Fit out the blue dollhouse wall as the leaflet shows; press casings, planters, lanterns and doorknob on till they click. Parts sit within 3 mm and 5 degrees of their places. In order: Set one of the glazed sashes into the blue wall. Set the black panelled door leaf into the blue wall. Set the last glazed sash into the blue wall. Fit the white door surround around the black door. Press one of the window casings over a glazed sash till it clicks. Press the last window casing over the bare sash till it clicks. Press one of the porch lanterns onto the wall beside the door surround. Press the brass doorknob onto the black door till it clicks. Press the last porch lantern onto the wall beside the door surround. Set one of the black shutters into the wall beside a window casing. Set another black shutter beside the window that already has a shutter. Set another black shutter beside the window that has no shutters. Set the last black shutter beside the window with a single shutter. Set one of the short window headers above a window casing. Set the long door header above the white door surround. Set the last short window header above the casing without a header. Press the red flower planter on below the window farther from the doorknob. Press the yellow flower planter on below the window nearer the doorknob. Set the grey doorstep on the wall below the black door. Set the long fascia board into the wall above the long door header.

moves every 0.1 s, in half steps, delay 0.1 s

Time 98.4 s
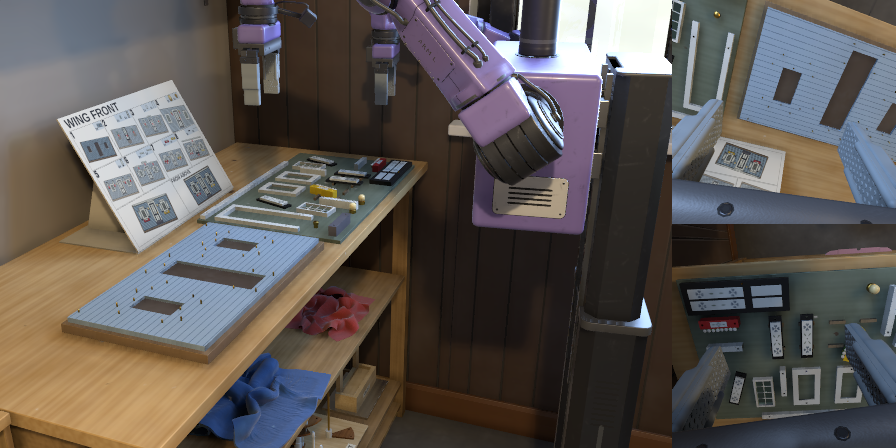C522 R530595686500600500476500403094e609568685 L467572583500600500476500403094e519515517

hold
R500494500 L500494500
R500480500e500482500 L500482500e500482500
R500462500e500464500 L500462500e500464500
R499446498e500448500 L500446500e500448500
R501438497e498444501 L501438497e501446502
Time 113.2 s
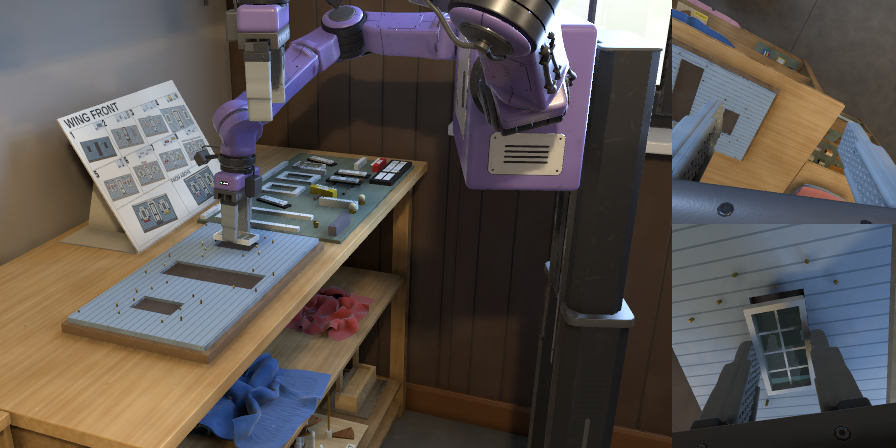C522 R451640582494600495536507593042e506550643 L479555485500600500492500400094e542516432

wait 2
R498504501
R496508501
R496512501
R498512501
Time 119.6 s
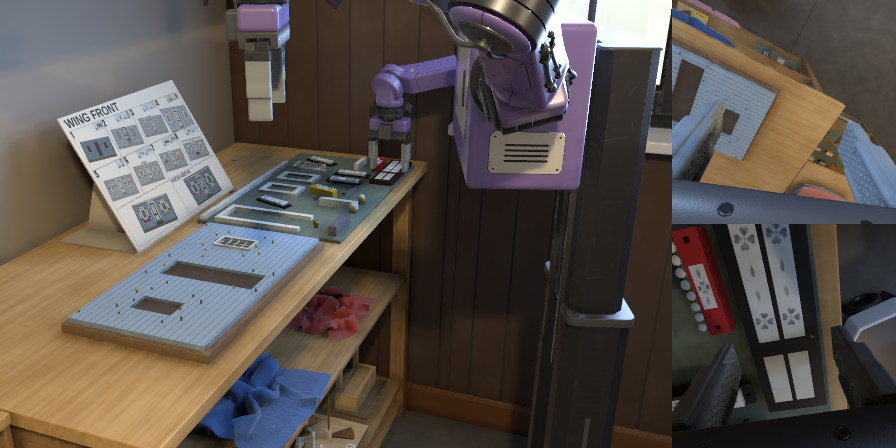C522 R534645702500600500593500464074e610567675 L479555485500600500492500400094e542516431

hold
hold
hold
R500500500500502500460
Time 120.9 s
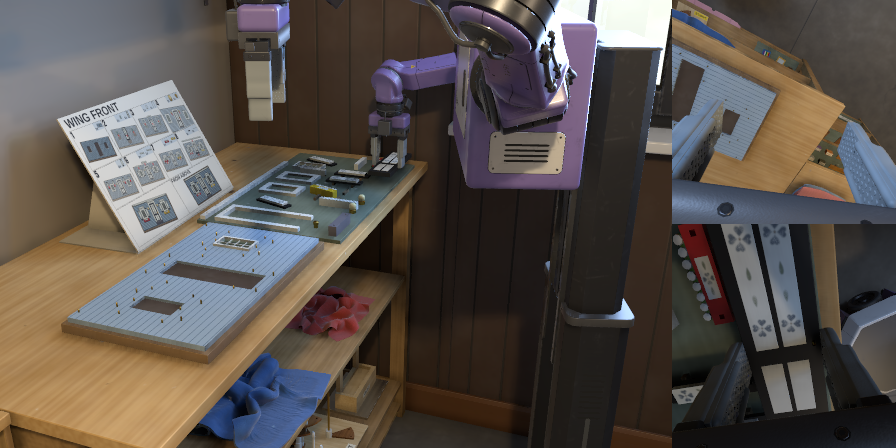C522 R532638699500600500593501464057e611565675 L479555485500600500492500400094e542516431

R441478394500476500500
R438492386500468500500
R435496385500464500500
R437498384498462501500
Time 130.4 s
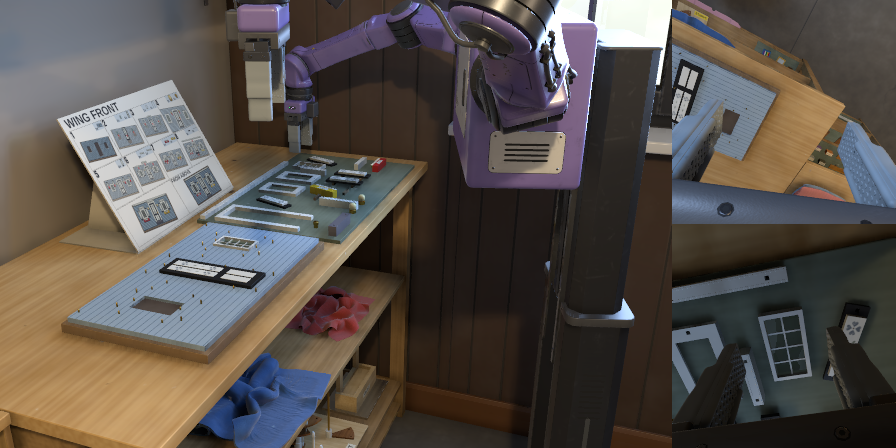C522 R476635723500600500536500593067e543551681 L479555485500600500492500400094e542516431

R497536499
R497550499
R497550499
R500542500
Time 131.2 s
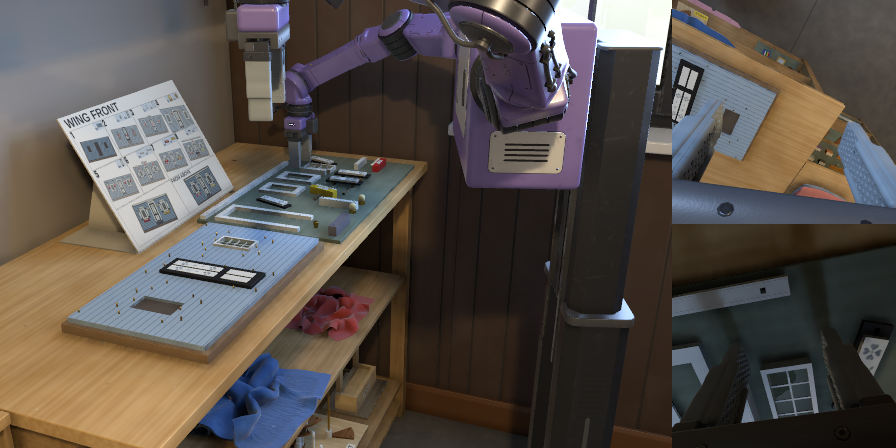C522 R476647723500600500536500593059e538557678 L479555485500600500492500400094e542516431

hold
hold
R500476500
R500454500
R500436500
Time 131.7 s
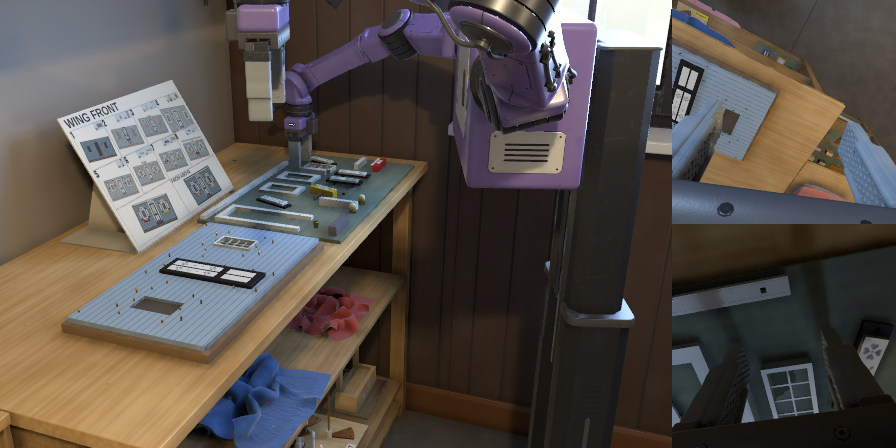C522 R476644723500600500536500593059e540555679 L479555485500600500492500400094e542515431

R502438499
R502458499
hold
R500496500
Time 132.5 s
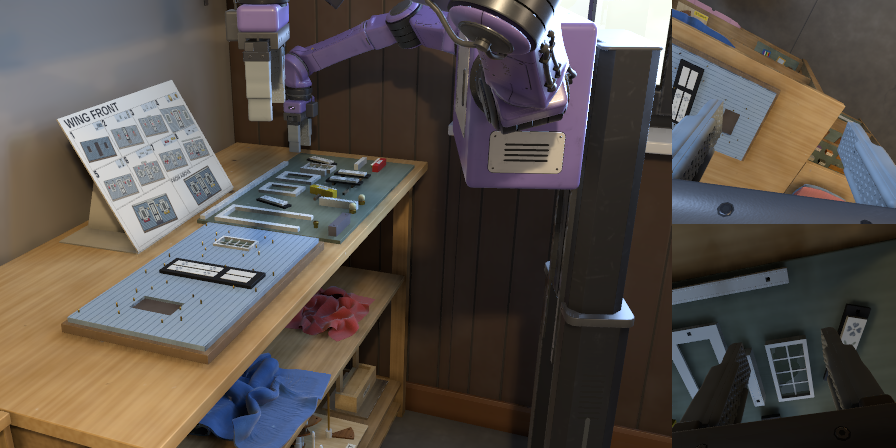C522 R476635723500600500536500593059e543551681 L479555485500600500492500400094e542515431

R565512475
R566524472500502500500
R549540478
R525552487
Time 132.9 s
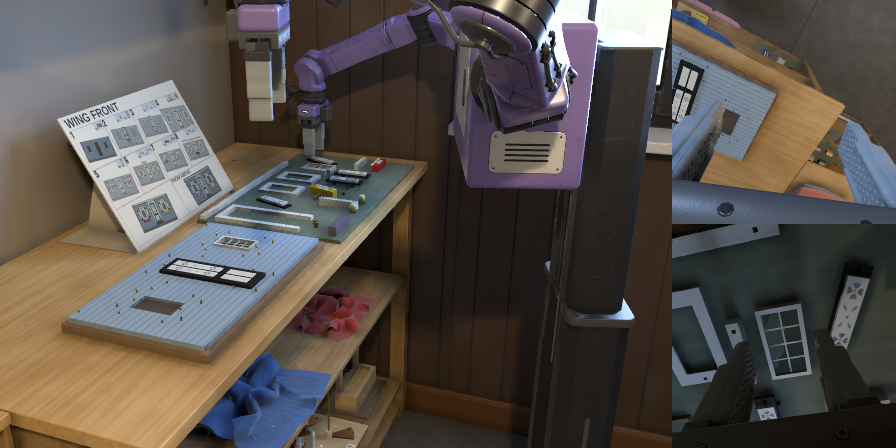C522 R487638718500600500537500593049e555549685 L479555485500600500492500400094e542515431

R507550495
R500540500
R500522500
R502510499
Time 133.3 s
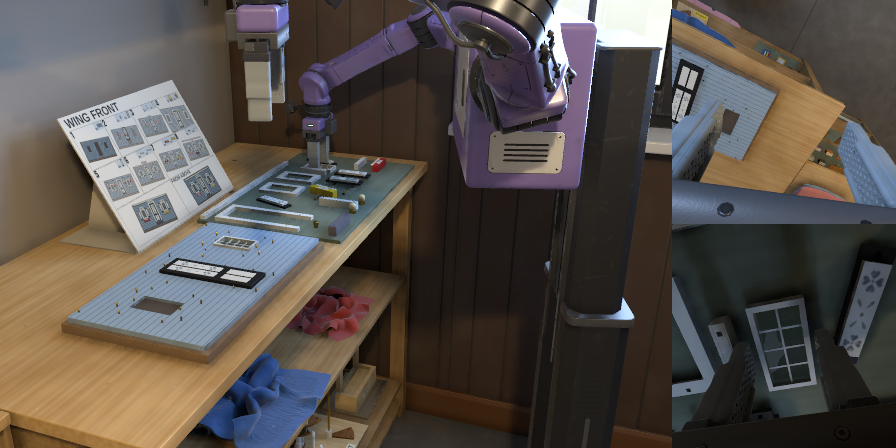C522 R488646717500600500538500593049e555551685 L479555485500600500492500400094e542516431

hold
hold
hold
R498500501500500500460
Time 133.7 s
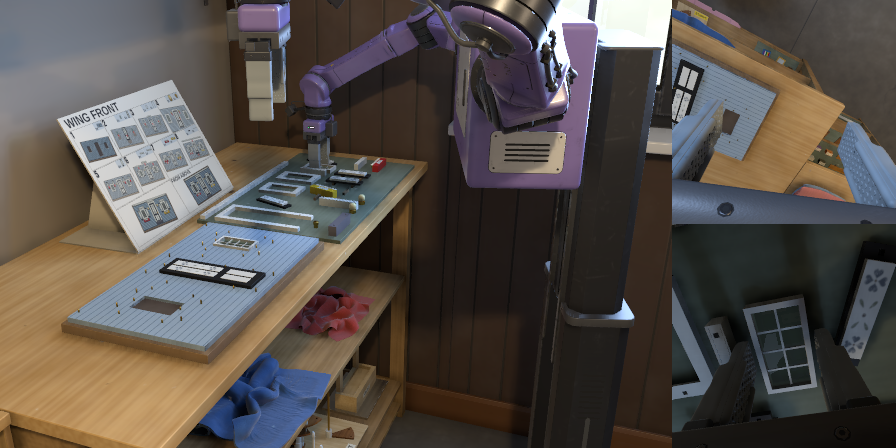C522 R489647717500600500538500593049e555552685 L479555485500600500492500400094e542516431

R500500500500500500460
R500498500500500500460
R500498500500500500490
R500496500500500500490
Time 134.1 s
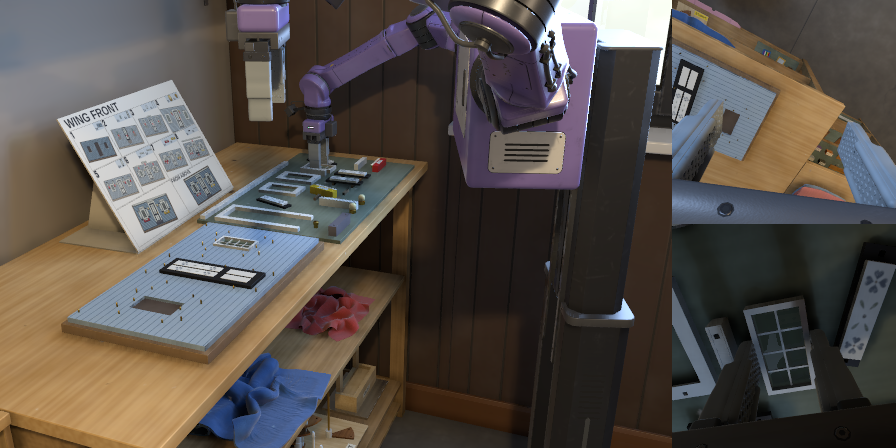C522 R489647717500600500538500593042e555551685 L479555485500600500492500400094e542516431

R500478500500500500490
R499458496
R489438476
R478434451500502500500
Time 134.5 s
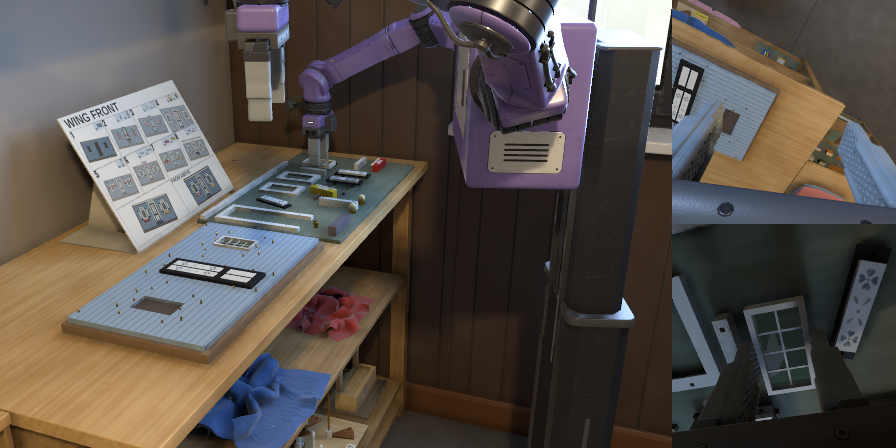C522 R488641717500600500538500593042e558550686 L479555485500600500492500400094e542515431

R463446420500506500500
R452466400500510500500
R445486388499512498500
R441496383500514500500e458490490
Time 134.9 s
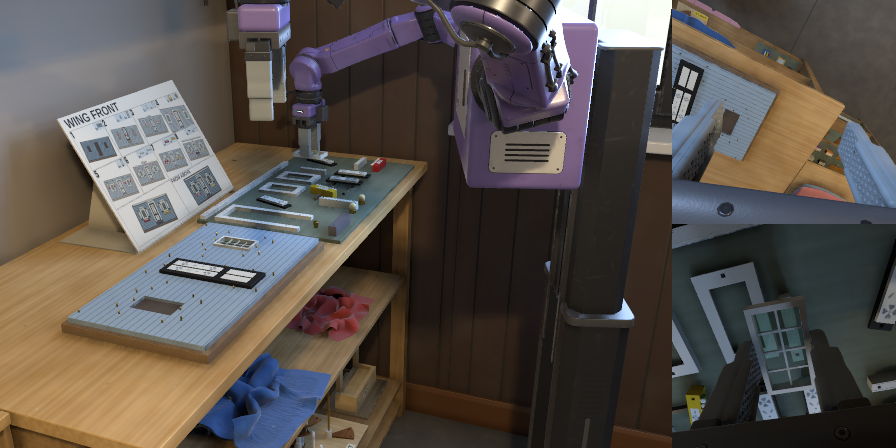C522 R482634703500600501541500591042e559548686 L479555485500600500492500400094e542515431

R443500382498514501500e448494487
R443500382498516501500e447492483
R445500382498514501500e437492478
R445500382500516500500
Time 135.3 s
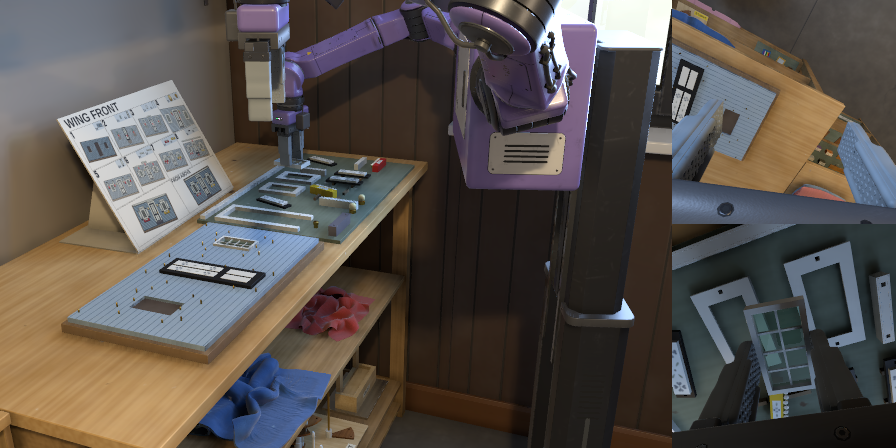C522 R471633683500600500549500587042e550547684 L479555485500600500492500400094e542516431

R443500382500514500500
R443500382500516500500
R443500382498514501500
R443500382498516501500
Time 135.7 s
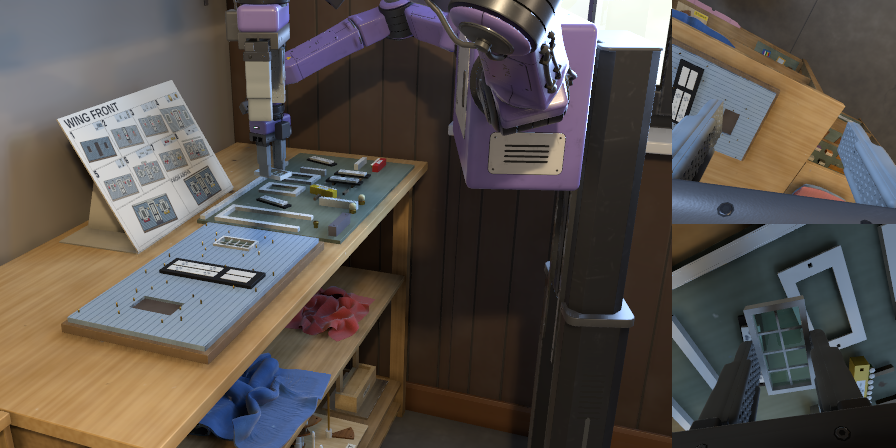C522 R461633662500600501557499582042e538545678 L479555485500600500492500400094e542516431

R444500384498516501500
R444498384501516502500
R444500384501514502500
R443498382501514502500
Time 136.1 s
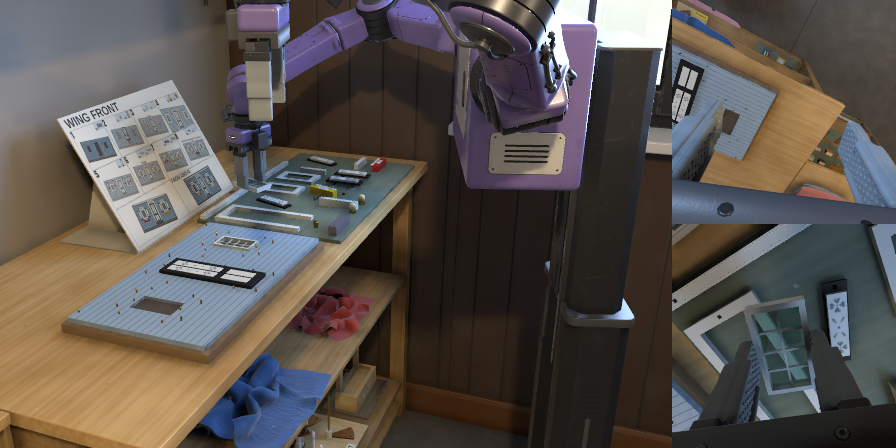C522 R450633639500600501566499575042e521545666 L479555485500600500492500400094e542516431

R445500382498514501500
R443498382498516501500
R444500386498514501500
R446500390501514502500
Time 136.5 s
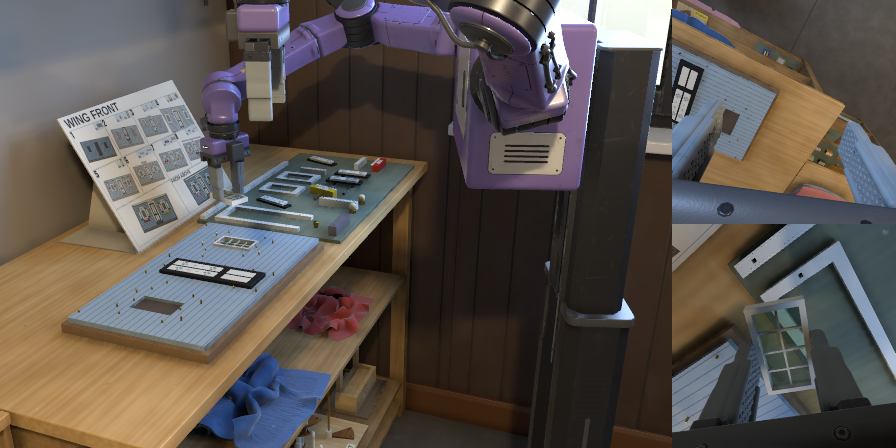C522 R441633621501600500572500570042e513546655 L479555485500600500492500400094e542516431

R454500402501510502500
R459500415501508502500
R468498435
R476500451
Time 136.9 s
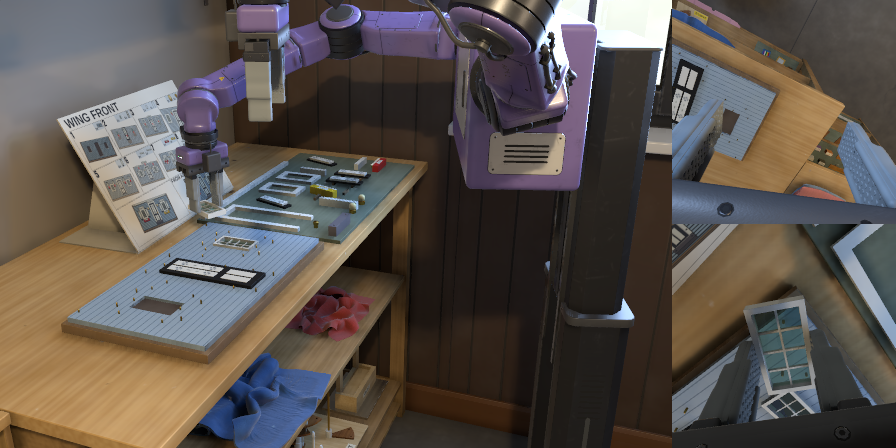C522 R432634604501600500576499565042e504550640 L479555485500600500492500400094e542516431

R486498473
hold
R499500498
hold
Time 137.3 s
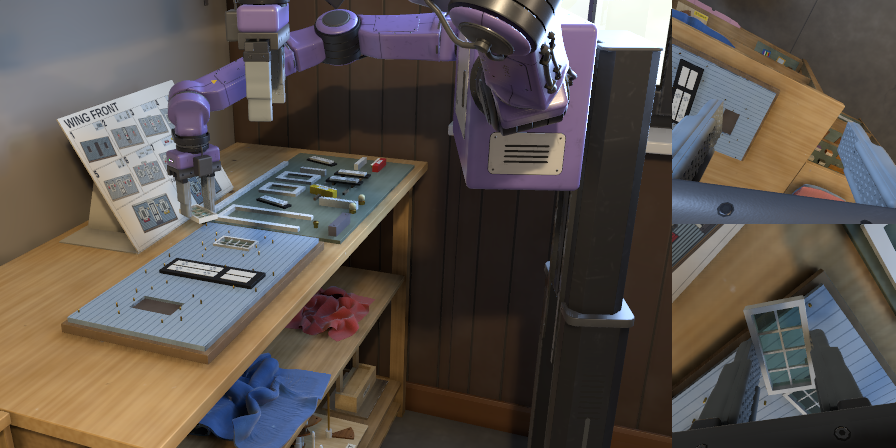C522 R430633599500600500576500565042e502552633 L479555485500600500492500400094e542516431

hold
hold
B500500508
B500500522
R499498498 L501500497 B500500539
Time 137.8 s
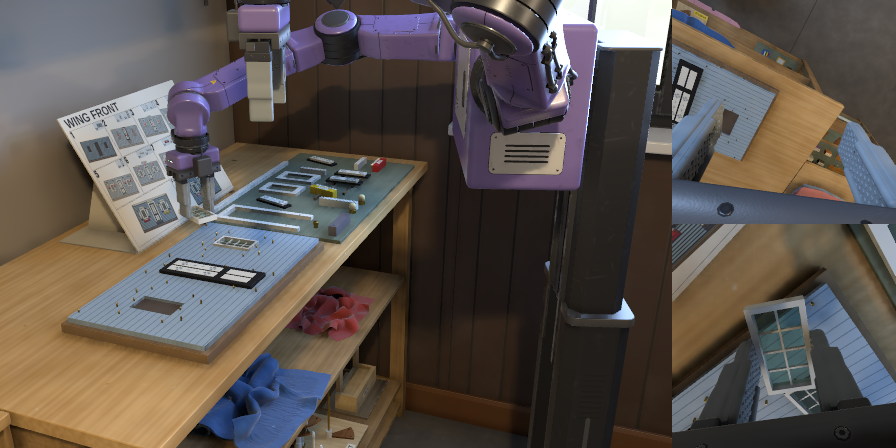C522 R429634596500600500575500567042e500552631 L480555483500600500494500400094e545516430

R501498496 L502500495 B500500553
R500498494 L504500492 B500500564
B500500572
R501500497 B500500576
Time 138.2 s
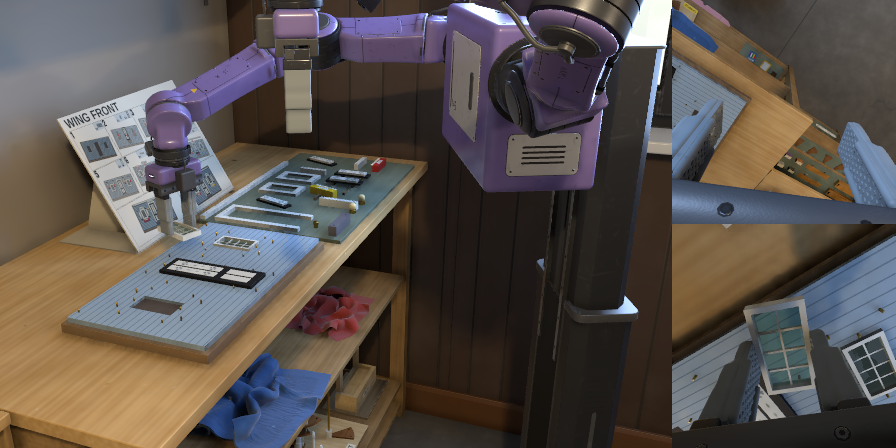C522 R424633572500600500564500577042e492552620 L492555468500600500508500400094e559516426

B500500576
B500500573
B500500566
B501500556
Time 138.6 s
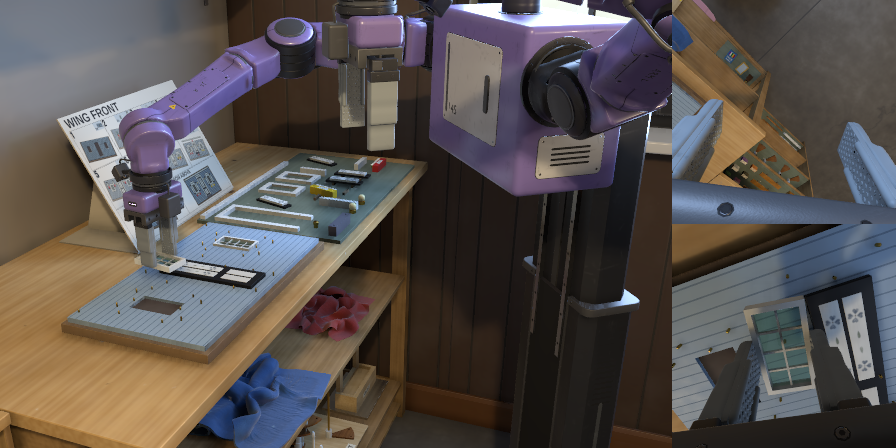C522 R424634534500600500545500589042e477552593 L514555448500600500531500405094e593516424

B501500542
R497500503 B500500527
R498500505 L495500504
R498500507 L496498506
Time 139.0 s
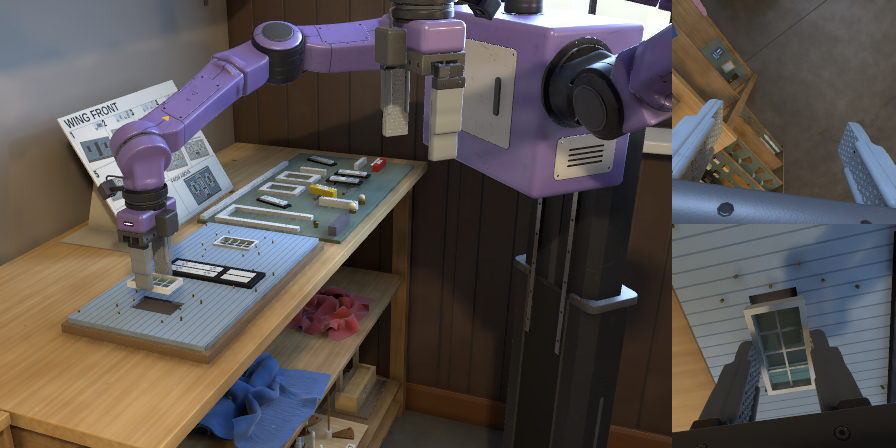C522 R426634520500600500537500593042e474552584 L523555442500600500540500408094e604516425

hold
R499500503
hold
hold
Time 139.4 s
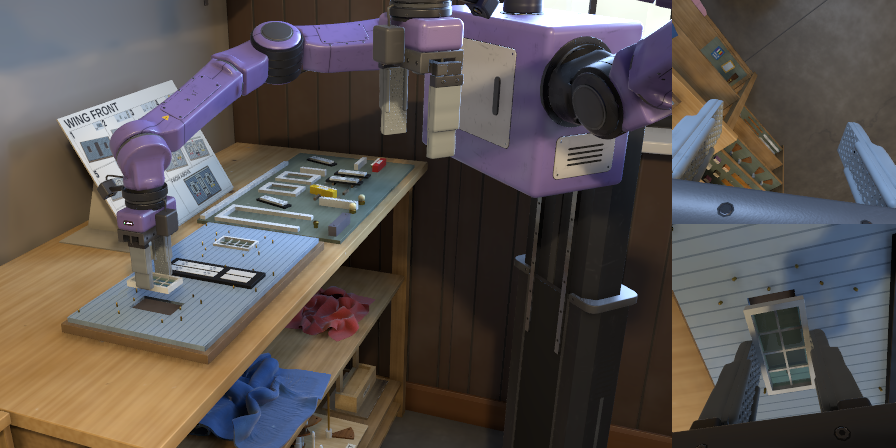C522 R426634521500600500537500593042e474552585 L522555443500600500539500408094e603516425

hold
hold
hold
hold
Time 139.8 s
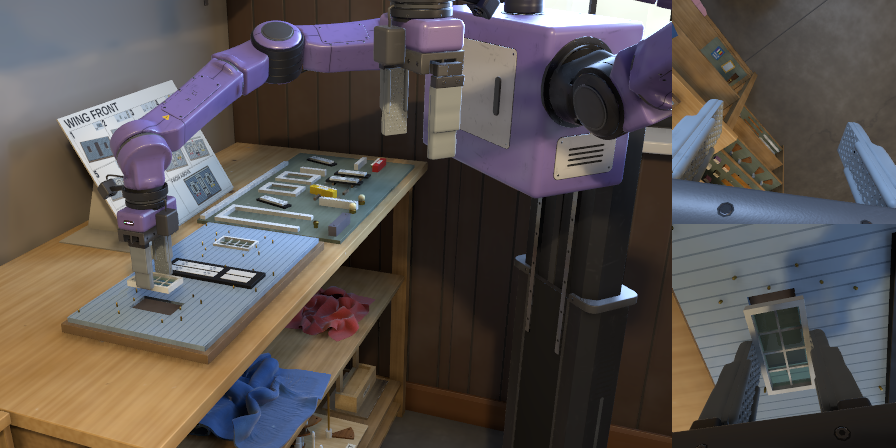C522 R426633521500600500537500593042e474552585 L522555443500600500539500408094e603516425

hold
R500502500
R499514496497500503500
R498526494492500507500
R497534492491498510500
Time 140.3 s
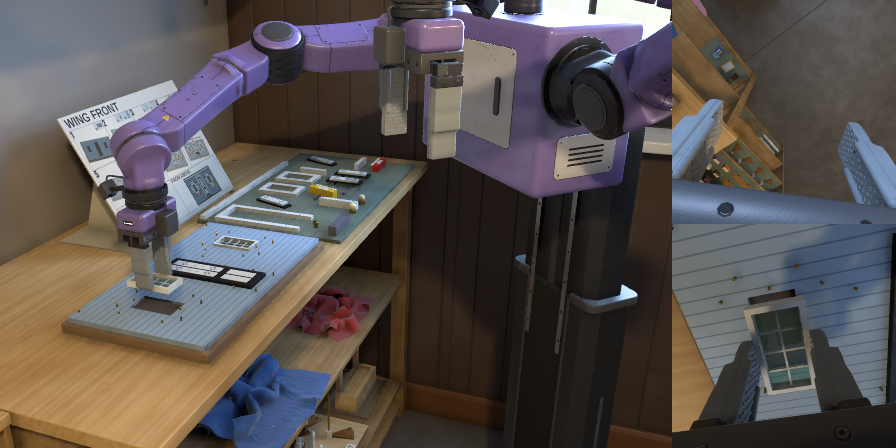C522 R426634521500600500537500593042e474552585 L522555443500600500539500408094e603516425

R497530492491498510500
R498520494
R501510497497500503500
hold
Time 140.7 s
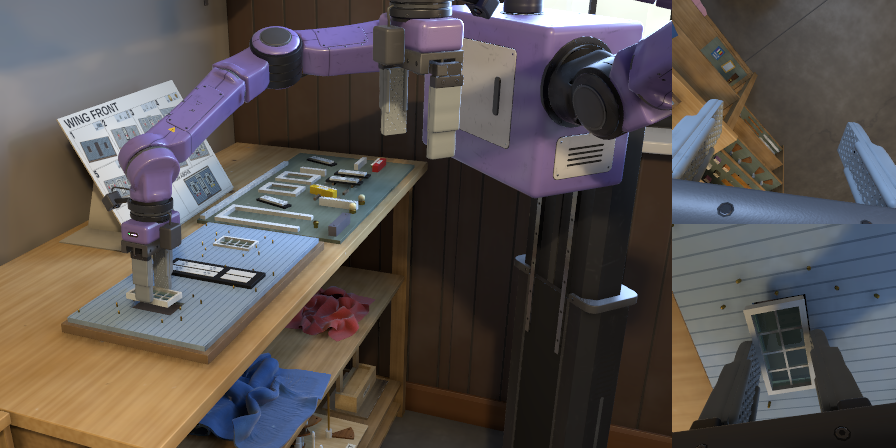C522 R425640520494600495536507593042e474555587 L522555443500600500539500408094e603516425

hold
hold
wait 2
R500504500
R500510500
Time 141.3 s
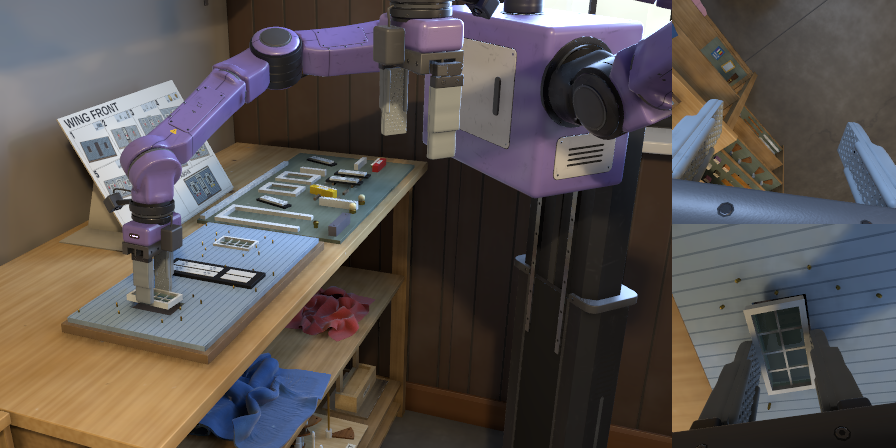C522 R426640520494600494536507593042e474554587 L522555443500600500539500408094e603516425

R500514500
R501512502
R505508502
R508504504
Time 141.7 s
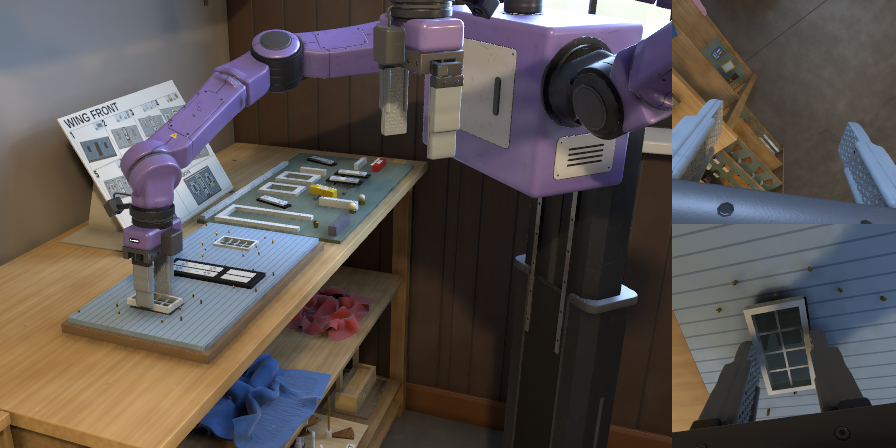C522 R426642520494600494536507593042e474556587 L522555443500600500539500408094e603516425

R505504502503500497500
R503504501506500494500
R500508500509500490500
R500508500509500490500
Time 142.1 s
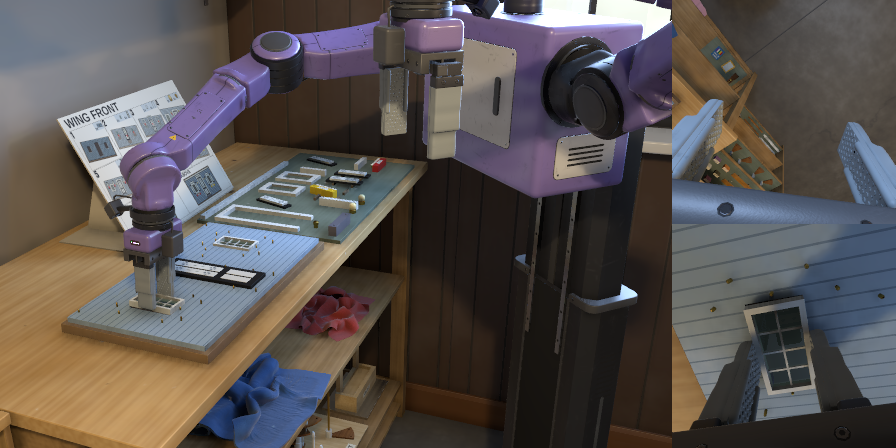C522 R426643520496600496537505593042e474556586 L522555443500600500539500408094e603516425

R497508499
R497504499503500497500
R497502499
hold
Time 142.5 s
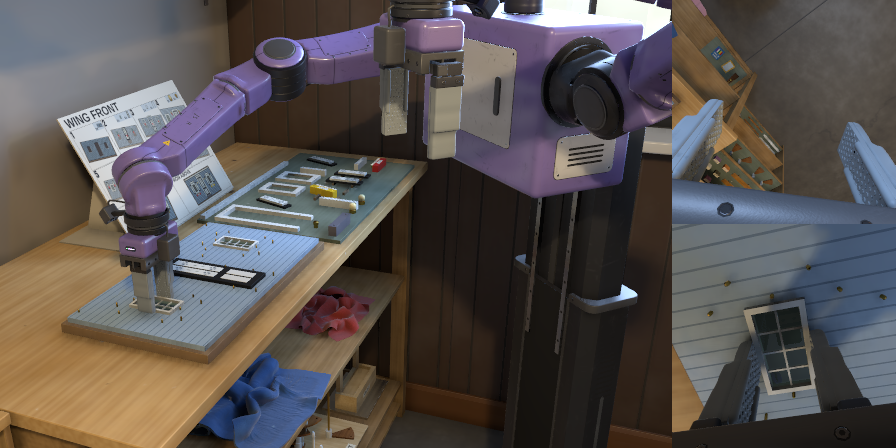C522 R426644520500600500537500593042e476559580 L523555443500600500539500408094e603516425

hold
hold
R498502501500500500540
R498502501500500500540
R500502500500500500540
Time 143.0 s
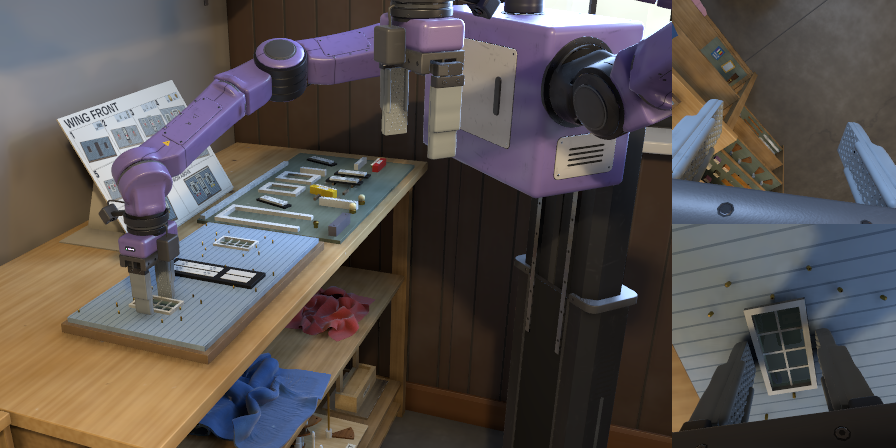C522 R426644520500600500537500593066e476559580 L523555443500600500539500408094e603516425

R500500500500500500513
hold
hold
R502488499
